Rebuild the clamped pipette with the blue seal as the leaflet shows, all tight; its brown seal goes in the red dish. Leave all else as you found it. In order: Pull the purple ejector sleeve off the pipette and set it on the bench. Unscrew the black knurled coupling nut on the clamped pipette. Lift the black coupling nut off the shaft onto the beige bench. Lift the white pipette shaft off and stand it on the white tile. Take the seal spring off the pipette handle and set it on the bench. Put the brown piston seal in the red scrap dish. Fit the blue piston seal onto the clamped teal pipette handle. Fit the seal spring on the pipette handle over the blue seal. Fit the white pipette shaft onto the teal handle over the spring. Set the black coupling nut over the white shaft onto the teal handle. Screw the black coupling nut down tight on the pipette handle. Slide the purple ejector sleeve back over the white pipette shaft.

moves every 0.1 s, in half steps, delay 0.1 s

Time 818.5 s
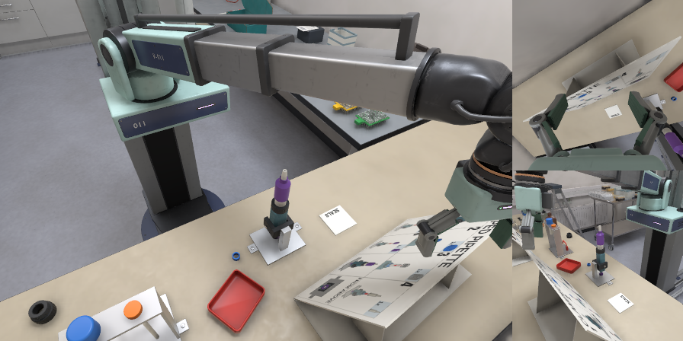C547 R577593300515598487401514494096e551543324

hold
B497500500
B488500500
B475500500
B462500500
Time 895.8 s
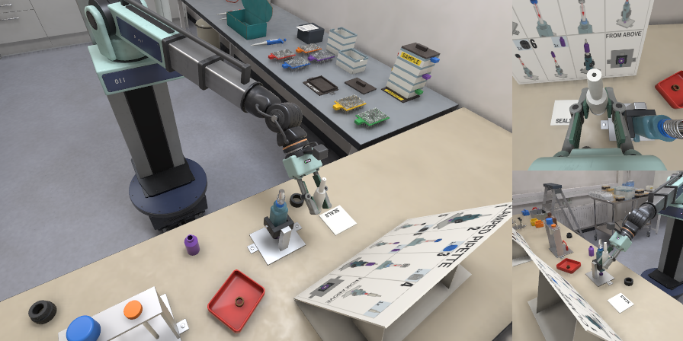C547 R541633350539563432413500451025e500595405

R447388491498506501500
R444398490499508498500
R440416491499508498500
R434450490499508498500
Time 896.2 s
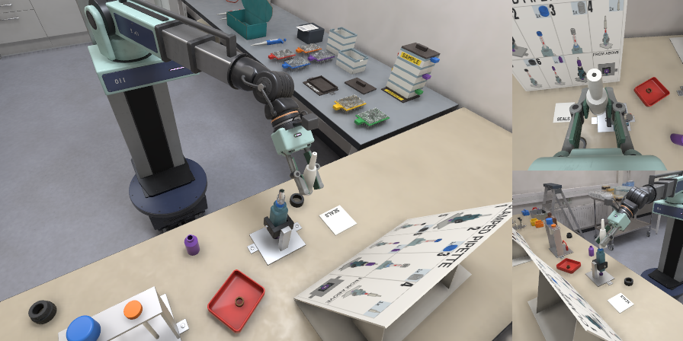C547 R531614349536563431411500454025e493579405

R431488490500506500500
R448526492
R470548496
R489552498498502501500
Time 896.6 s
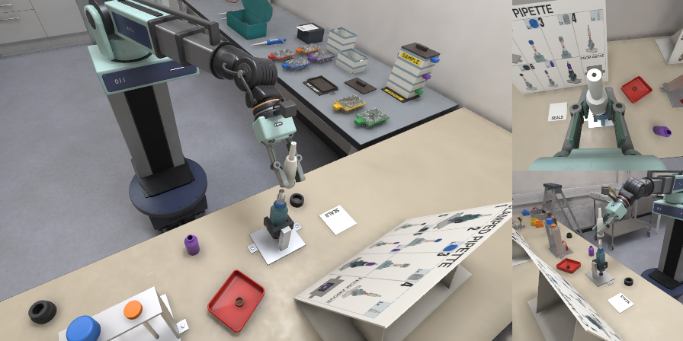C547 R520609347534563430410500457025e484575405

R497544500
R500528500
hold
hold
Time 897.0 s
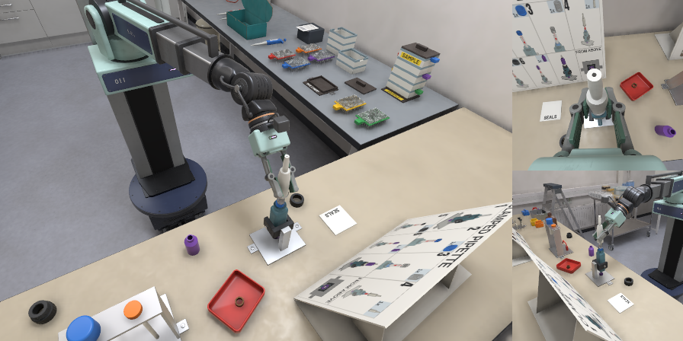C547 R519617347533562429409500458025e483582406

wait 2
R500502500
R500504500
R500508500
R500512500
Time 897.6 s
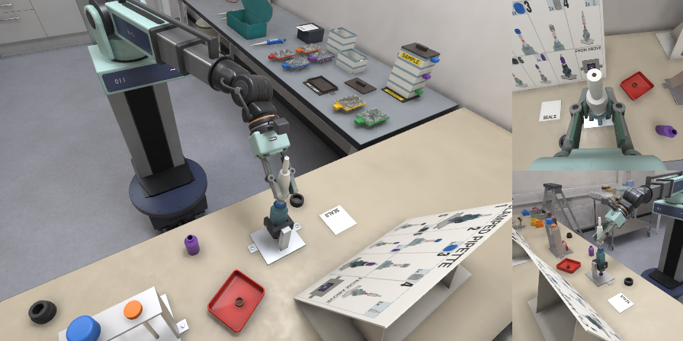C547 R519618347533562429409500458025e483582406

R500512500
R500512500
R500512500
R500512500
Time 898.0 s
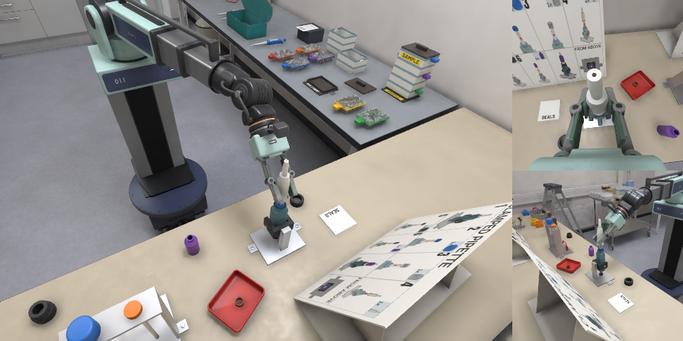C547 R519620347533562429409500458025e483584406

R500512500
R500512500
R500514500
R500514500
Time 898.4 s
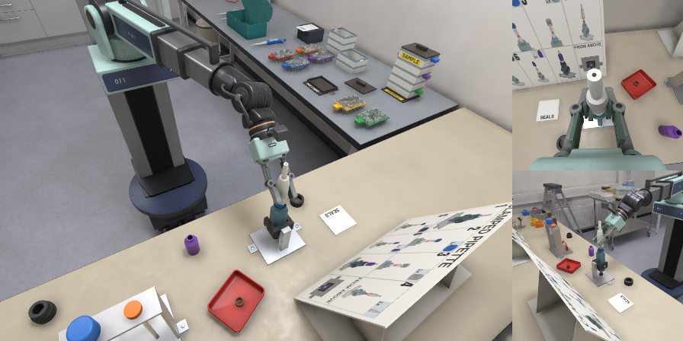C547 R519622347533562429409500458025e483586406

R500512500
R500512500
R500512500
R500512500
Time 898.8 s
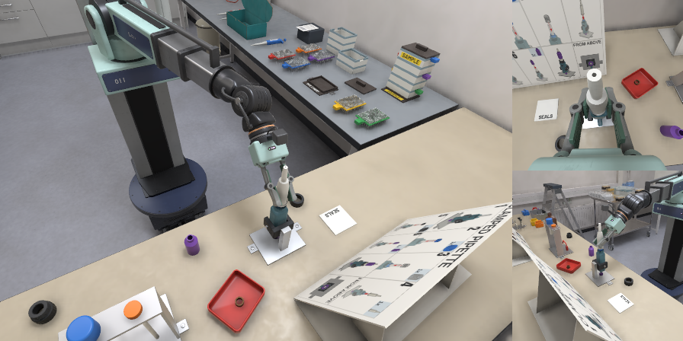C547 R519625347533562429409500458025e483588405

R500512500
R500514500
R502502499
hold
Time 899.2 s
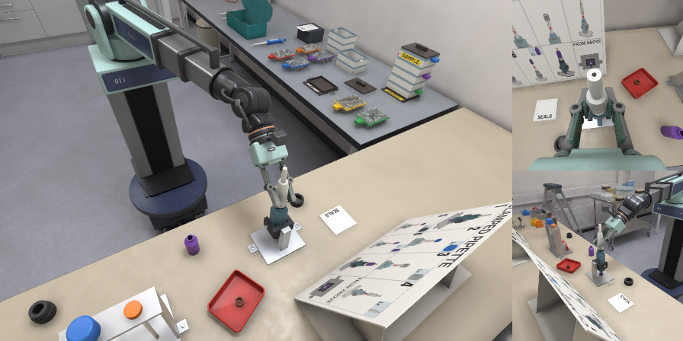C547 R519625347533562429409499458025e483589406

hold
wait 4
R500500500
hold
R500502500
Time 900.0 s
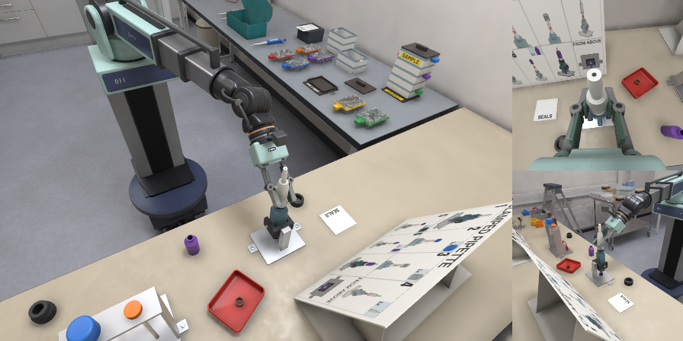C547 R519625347533562429409500458025e483589405

R500506500
R500510500
R500514500
R500516500
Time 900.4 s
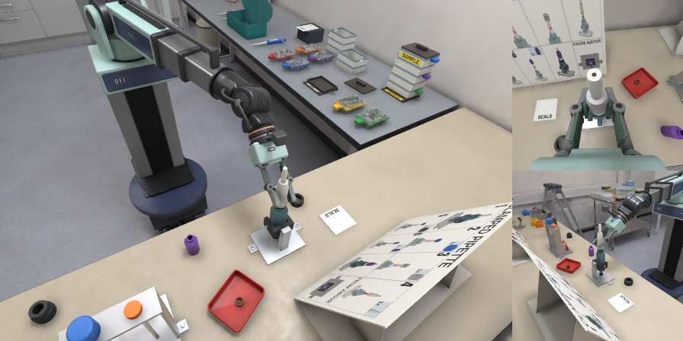C547 R519625347533562429409500458025e483589406

R502502499
hold
hold
R500502500
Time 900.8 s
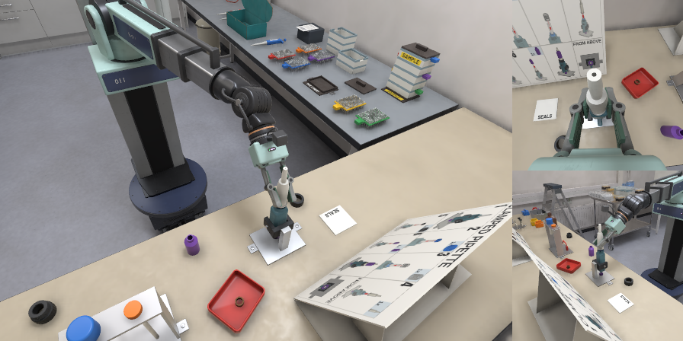C547 R519625347533562429409499458025e483589406

hold
hold
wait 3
R500504500
hold
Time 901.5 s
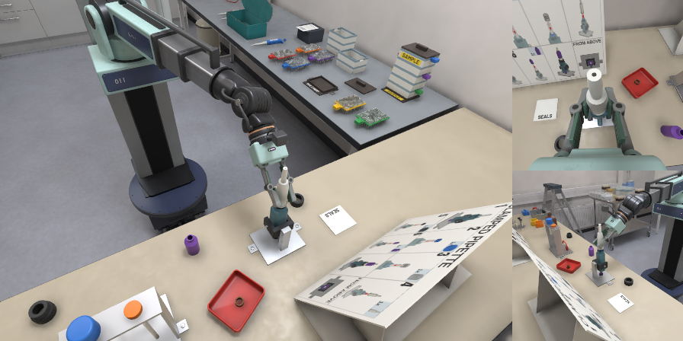C547 R519625347533562429409500458025e483589406

hold
R502504499
R499504498
hold
R498504501
R501504502
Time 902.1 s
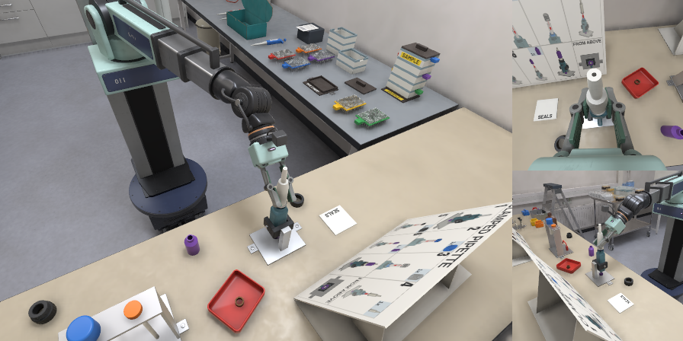C547 R519625347533562429409500458025e483589405

hold
R502502499
R499502498
hold
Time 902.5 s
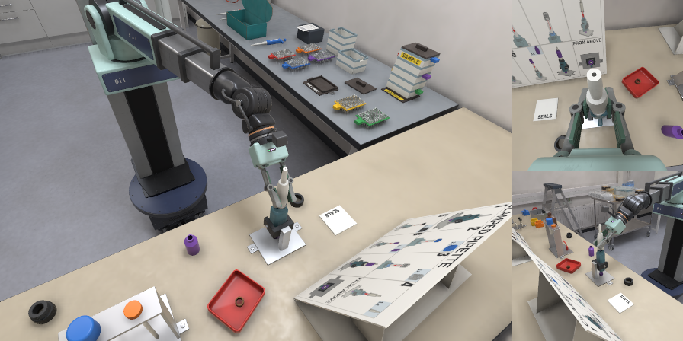C547 R519626347533562429409500458025e483589406

R500504500
R500504500
R500506500502500499500
R500506500
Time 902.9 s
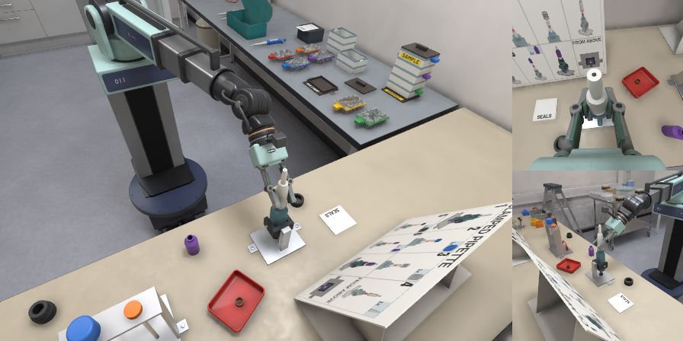C547 R519626347533562429409500458025e483590406

R500506500
R500506500
R500508500
hold
R500510500
R500508500
R500506500
hold
R500506500500500500500
R500500500
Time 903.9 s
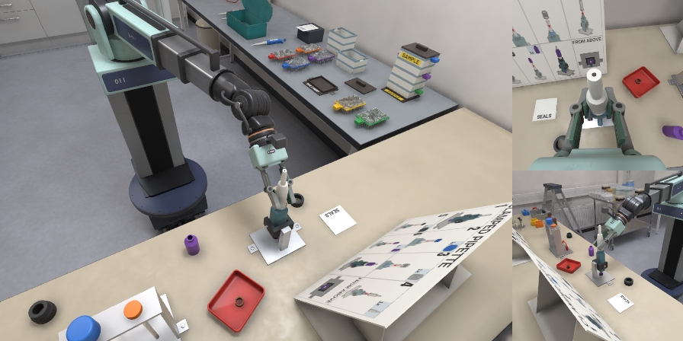C547 R519627347533562429409500458025e483590405

hold
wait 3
R500500500500500500527
hold
hold
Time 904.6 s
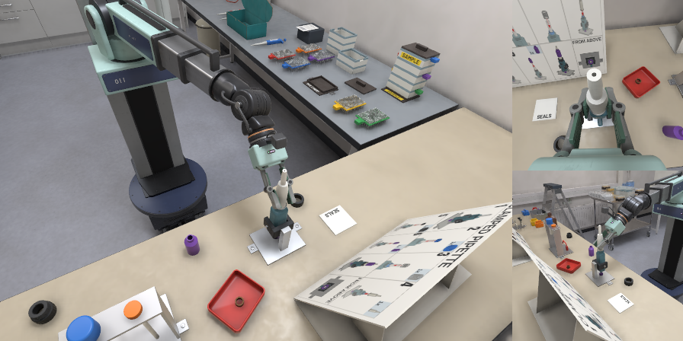C547 R519627347533562429409500458025e483590405

hold
hold
hold
hold
R496494508
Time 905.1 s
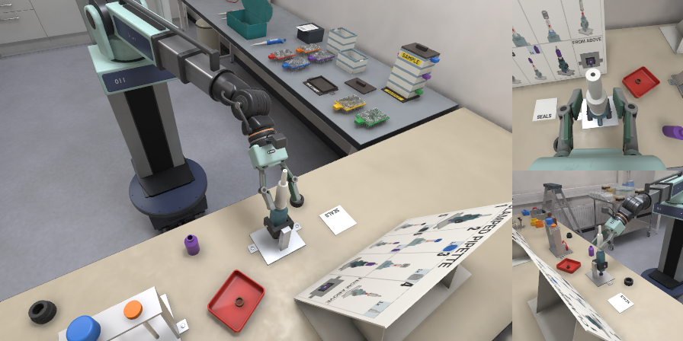C547 R519627347533562429409500458052e483590405

R492484520
R483470542
R475464559500498500512
R474486570496494498500
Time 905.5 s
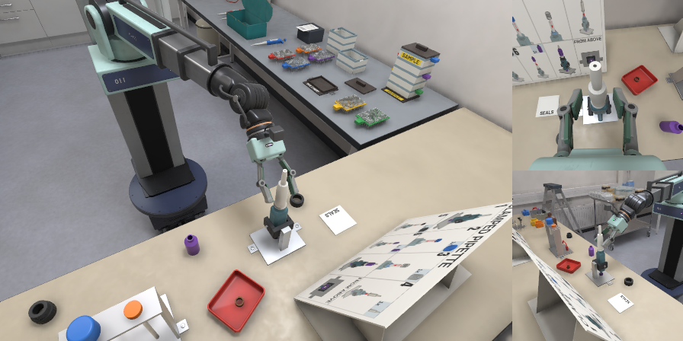C547 R517624351533562429409500458052e481588408

R480518575495492496500
R495556579493490497500
R510578581493488497500
R526590579495488496500
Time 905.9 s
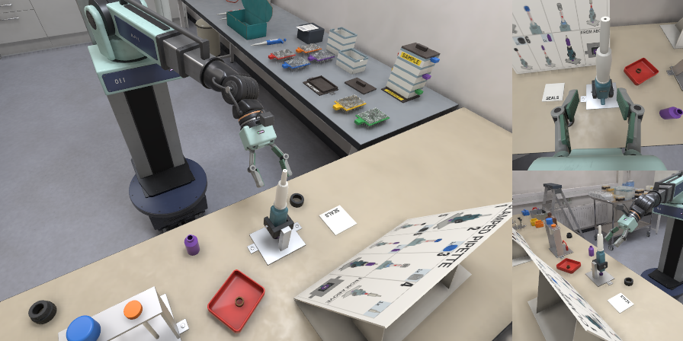C547 R514627365537559429411500453064e475590421

R538594578495488496500
R543594578495490496500
R544592577495490496500
R542588573496490498500
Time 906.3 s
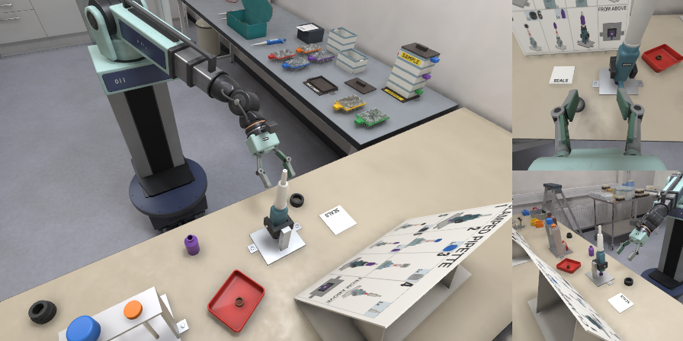C547 R520644378543556429415500448064e476605432

R538580568496490498500
R530564552
R521544537499496498500
R511522519
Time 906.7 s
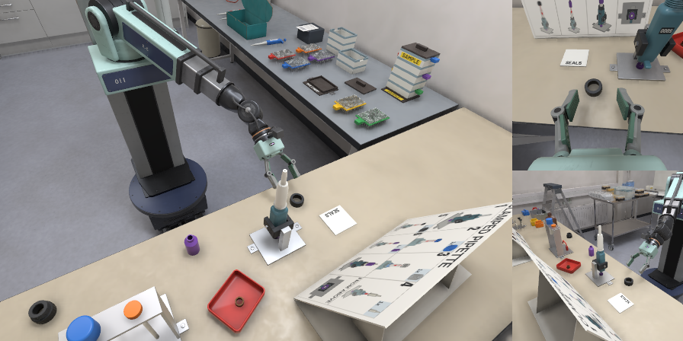C547 R527657389547553430417500444064e480618442

hold
R501502502
hold
hold
hold
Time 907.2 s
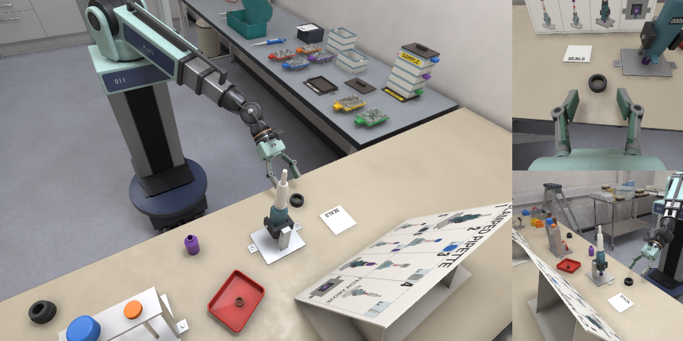C547 R528659391548553430418500443064e481620443

hold
R505506494
R513512484
R521522471
R527528462
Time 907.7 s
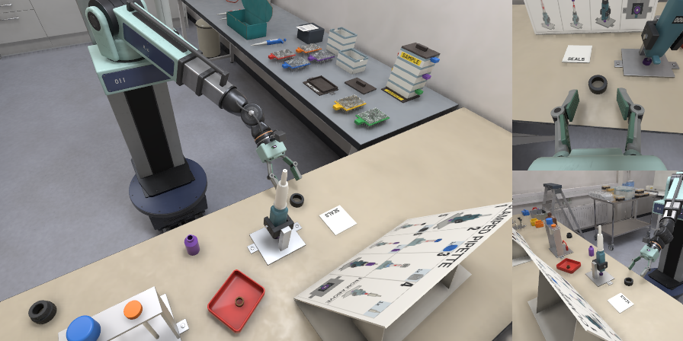C547 R529660389548553430418500443064e482621442

R527530462
R525528466
R519522472
R514518478
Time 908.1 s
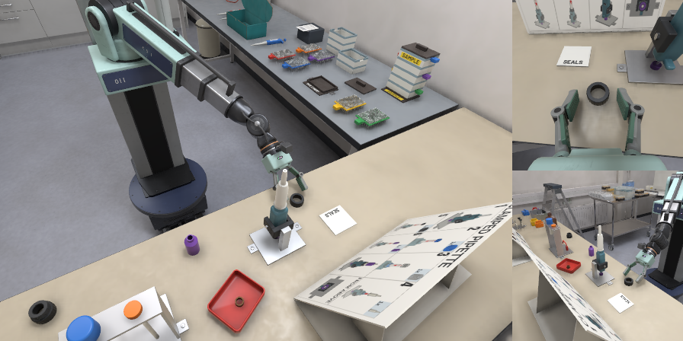C547 R533665383548553430418500443064e486625436

R510510486
hold
hold
hold
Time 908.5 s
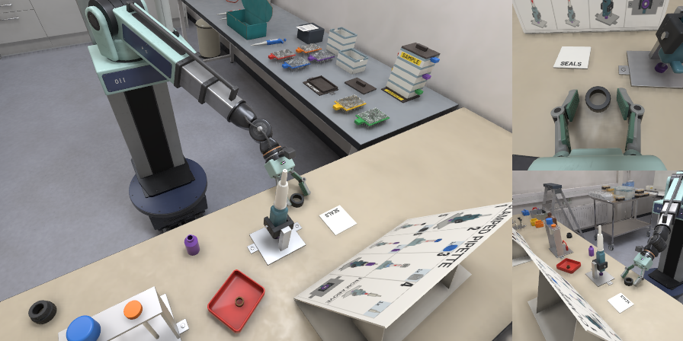C547 R535666380548553430418500443064e489627433

R500500500500500500460
R500500500500500500460
R500500500500500500460
R500500500500500500460
R500500500500500500460
R500500500500500500490
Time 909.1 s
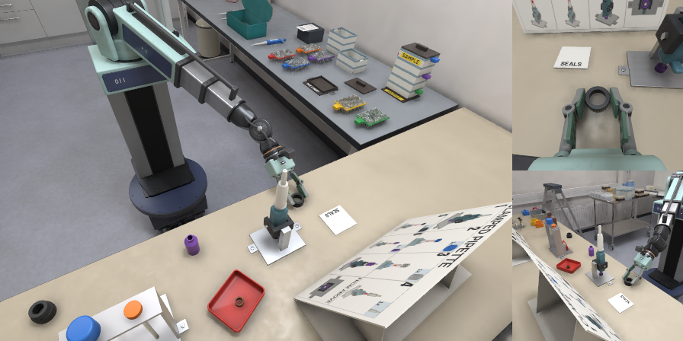C547 R535666380548553430418500443041e489627433

R500500500500500500490
R500500500500500500490
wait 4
R500488500
R499472498
R497446495
R493426490
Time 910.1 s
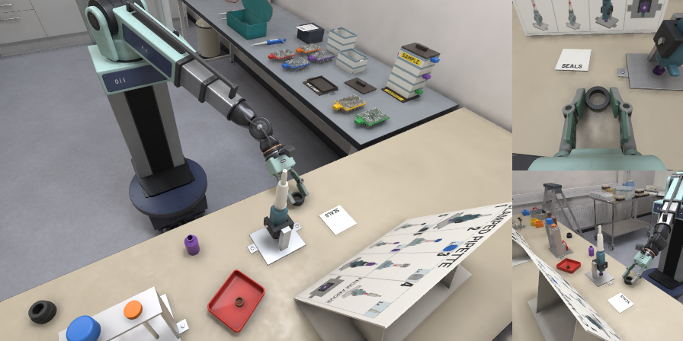C547 R535664380548553430418500443041e489626433

R488404479500504500500
R484390470500506500500
R481382462500506500500
R478380462499506498500
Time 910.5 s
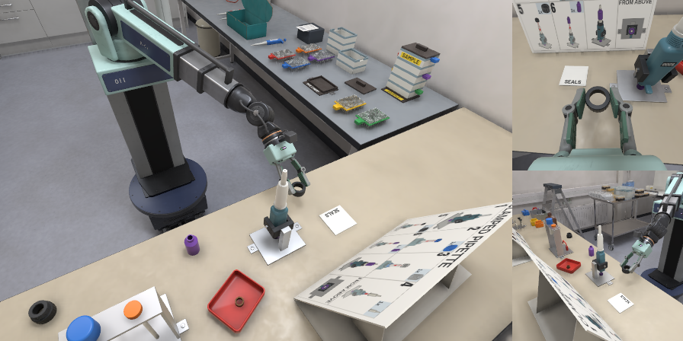C547 R533647377546554430416500445041e487613432

R477380460499508498500
R477380460499508498500
R480380461498508501500
R477380460498508501500
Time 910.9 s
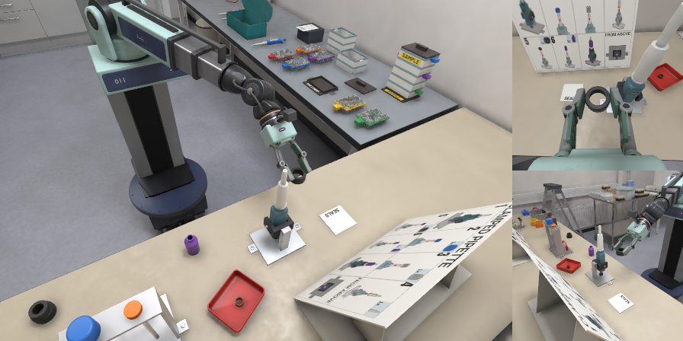C547 R529626370544554428414501449041e485595427

R478378462
R477380460500506500500
R478386459500508500500
R476398456500508500500
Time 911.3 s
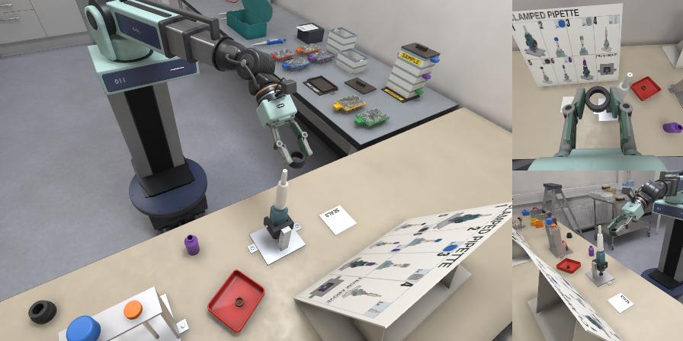C547 R525605363541554426412500452041e483578422

R471428445499508498500
R465462437499508498500
R468504441499508498500
R477536460
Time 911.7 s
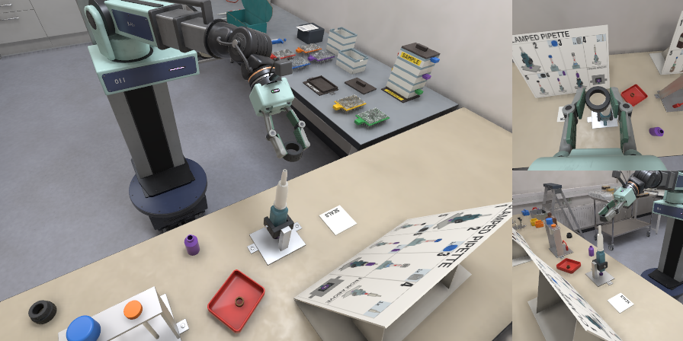C547 R520593353537554424410501456041e481566415

R489558481
R495566493
R499570498
R500568500
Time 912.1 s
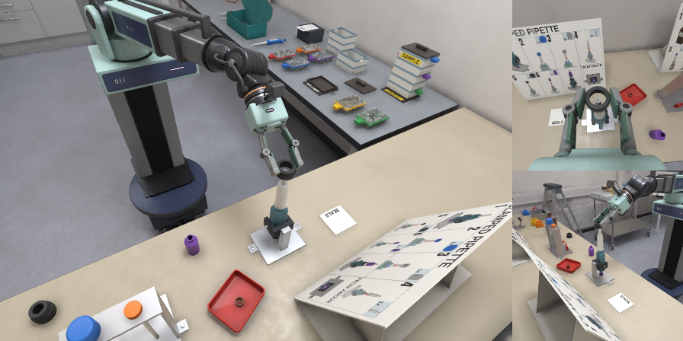C547 R518603350536553423409501458041e480573411

R500560500
R500546500
R500528500
hold
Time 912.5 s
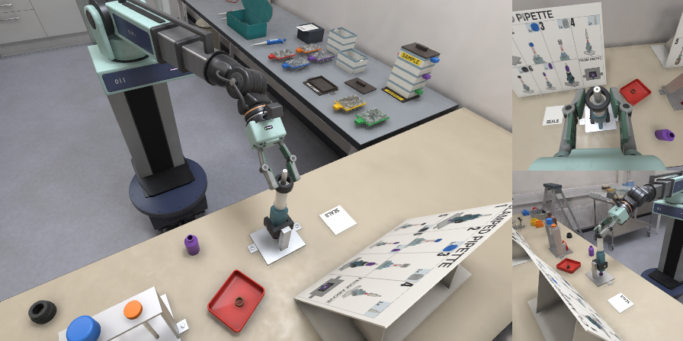C547 R518613350536553423409501458041e480582411

hold
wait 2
R498502501
R500504503
R500508503
